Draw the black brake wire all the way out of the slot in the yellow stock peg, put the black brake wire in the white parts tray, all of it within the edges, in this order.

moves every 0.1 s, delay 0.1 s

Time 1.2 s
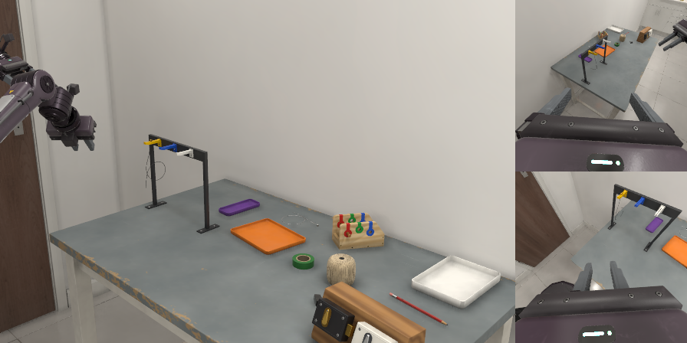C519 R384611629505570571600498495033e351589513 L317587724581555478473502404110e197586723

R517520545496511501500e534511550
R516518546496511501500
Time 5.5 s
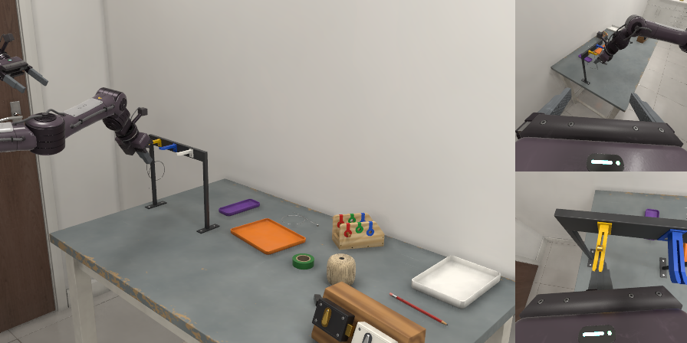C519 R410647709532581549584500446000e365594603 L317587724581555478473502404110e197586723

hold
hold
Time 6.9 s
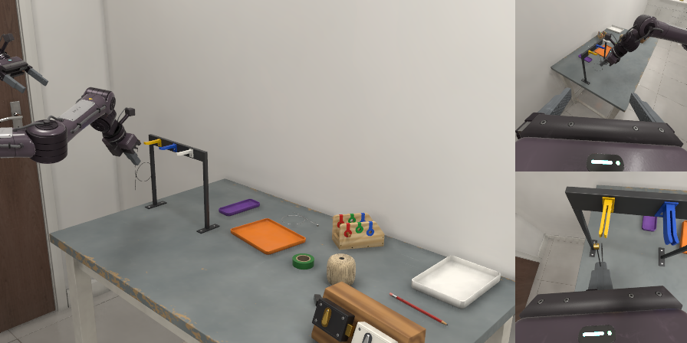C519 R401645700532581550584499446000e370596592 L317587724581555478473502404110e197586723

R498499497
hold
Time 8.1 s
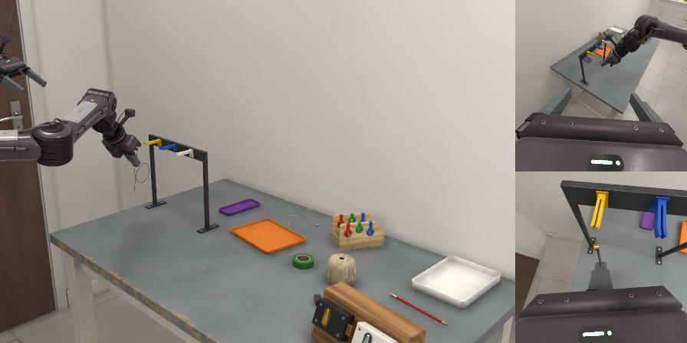C519 R403645696531581551586500449000e375597587 L318587717581555481476502403110e198586714

B497463518
B497459520
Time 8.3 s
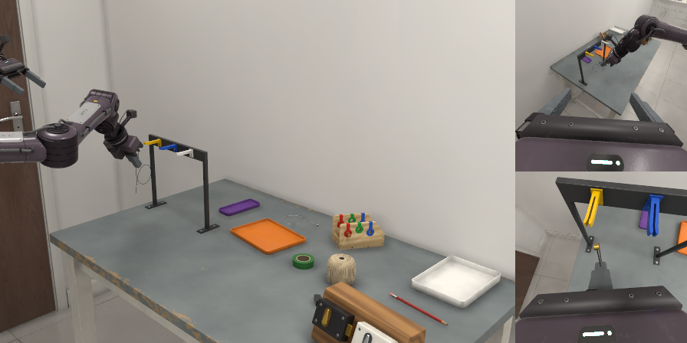C519 R404645694529581551587500451000e379597584 L319587713582555483478502402110e200586707

B496455521
B496452522
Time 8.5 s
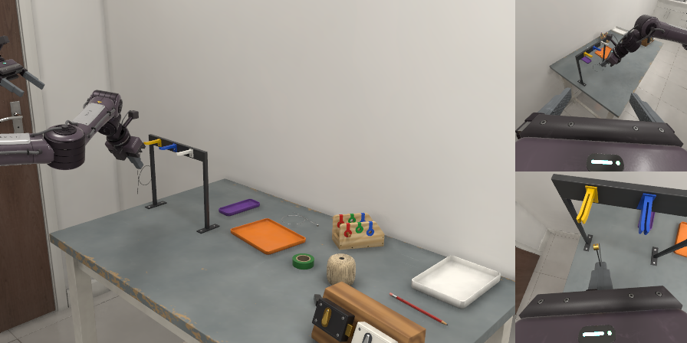C519 R407645690527581552589500455000e387597578 L321587705583555486482502402110e202586693

B496448524
B495445526
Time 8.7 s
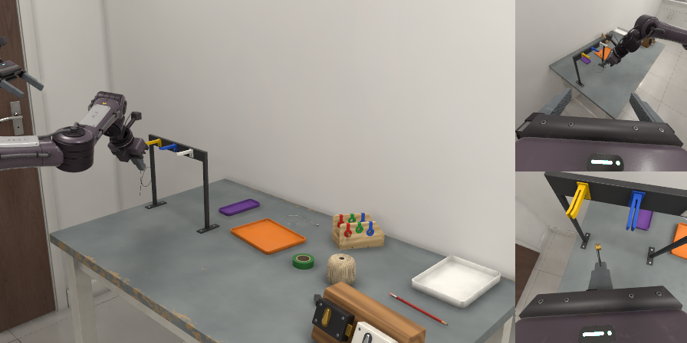C519 R409645687526581553590500457000e391597576 L323587700583555488485502401110e204586687

B495442528
B495439529
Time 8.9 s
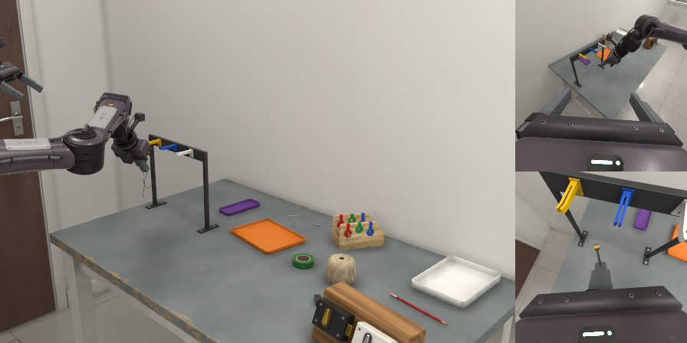C519 R412645683523581554592500461000e398597572 L326587693583555492489502401110e207586675

B495436530
B495434531
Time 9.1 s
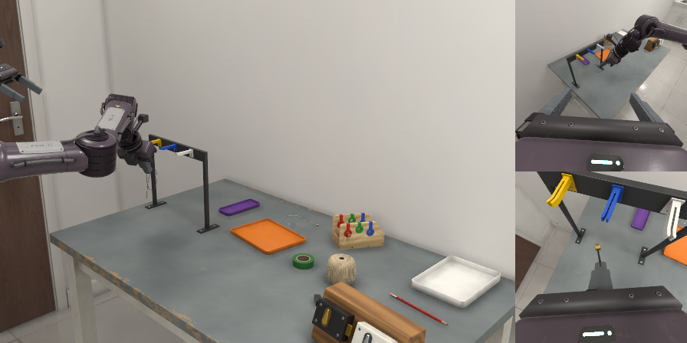C519 R416645678521581555594500465000e407597567 L329587684584555495494502400110e211586662

B495432532
B495430533
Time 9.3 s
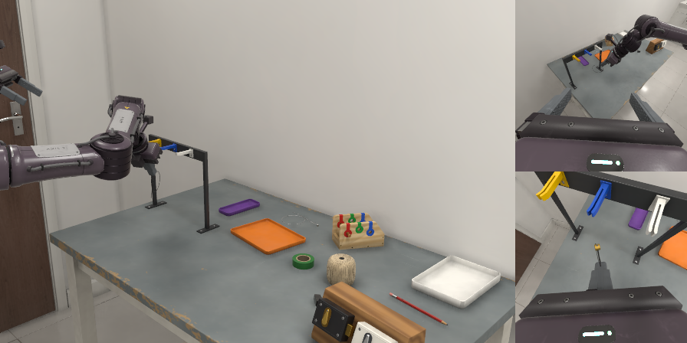C519 R420645674518581556595500470000e416597562 L333587676584555500498502400110e216586648

B494429534
B494428535
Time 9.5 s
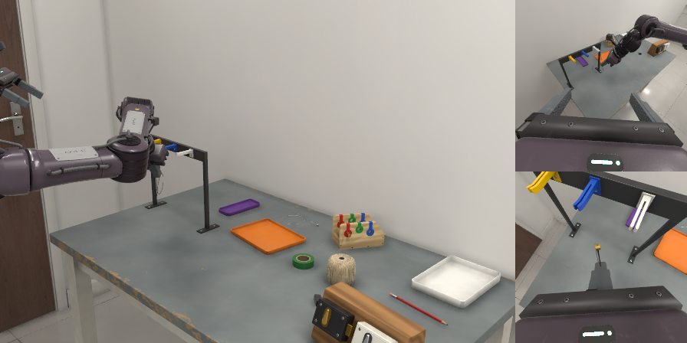C519 R425645669515581557597500475000e426597558 L338587667584555504504502400110e222586633

B495427535
B495426535
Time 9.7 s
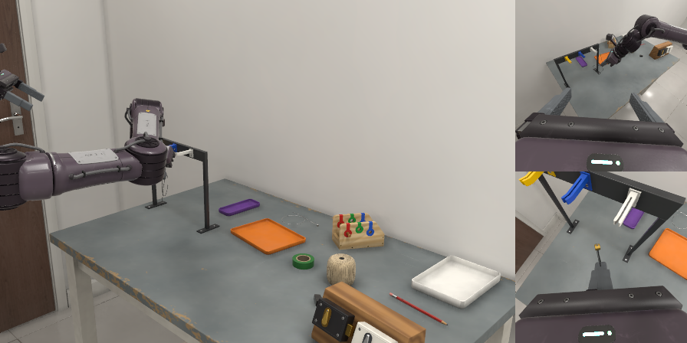C519 R429645665512581558598500480000e437597554 L343587658583555508509502400110e229586618

B494427534
B494427534
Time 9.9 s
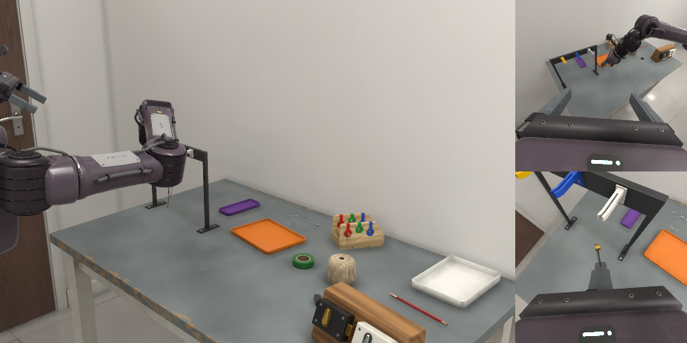C519 R435645661509581558599500485000e448597550 L349587649583555513514502401110e237586603

B495427534
B495428535
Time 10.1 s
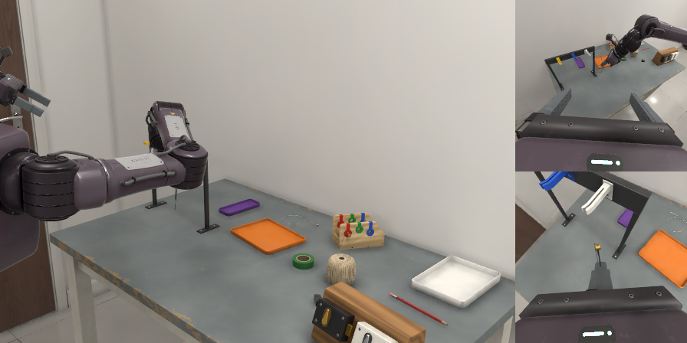C519 R440645657506581559600500490000e460597547 L355587640582555517520502402110e246586588

B495429534
B495430533
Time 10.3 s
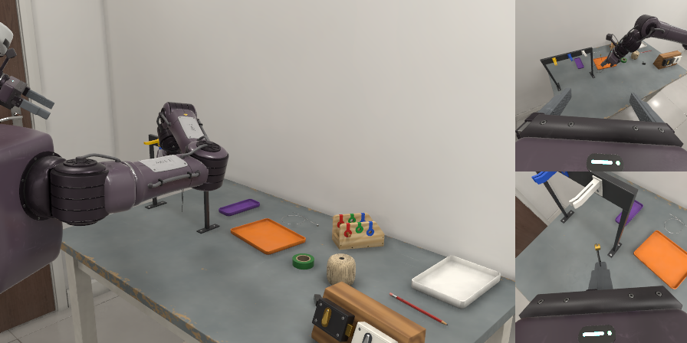C519 R446645654503581559600500496000e471597545 L362587632581555522525502403110e256586575

B495432532
B495434531
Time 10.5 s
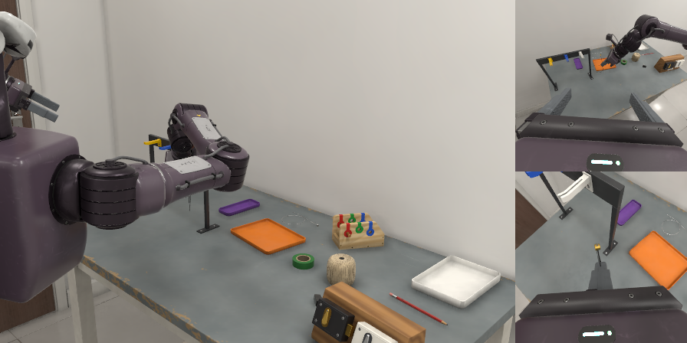C519 R453645650499581559600500502000e488597543 L370587624579555527531502405110e271586556

B495437530
B495439529
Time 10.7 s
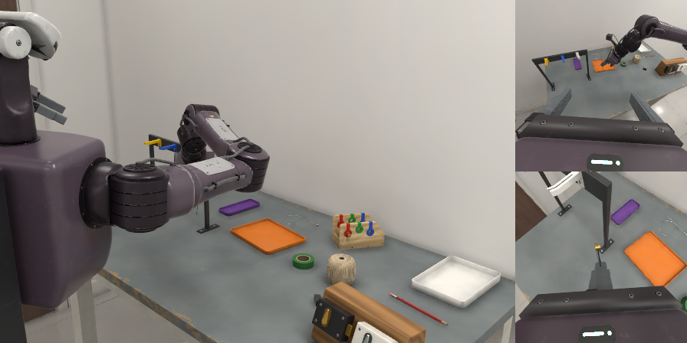C519 R458645648496581559600500507000e498597543 L377587617578555530535502406110e281586545

B495442528
B495445526
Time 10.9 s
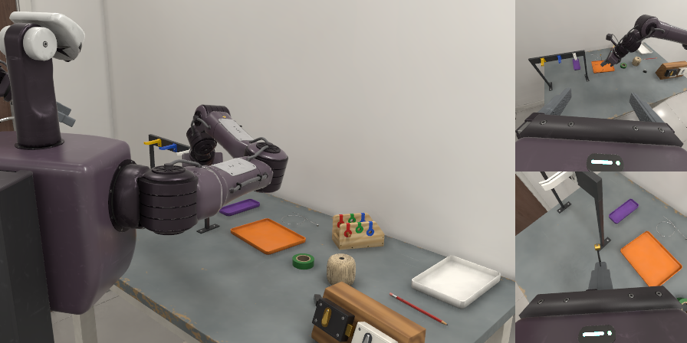C519 R463645646494581559599500511000e507597542 L383587612577555534539502408110e290586536

B495448524
B496452523
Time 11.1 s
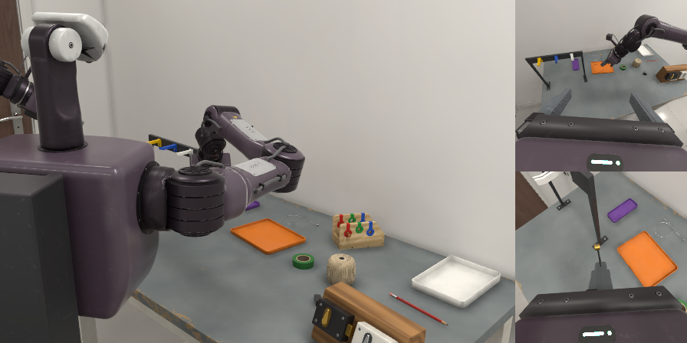C519 R466645644492581558599500514000e512597542 L388587608576555536542502409110e295586531

B497456521
B497459519
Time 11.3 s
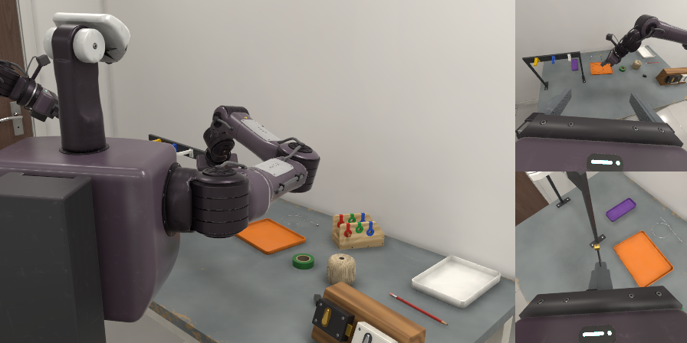C519 R471645643490581558598500517000e519597542 L393587604574555539545502411110e303586524

B496463517
B497468516
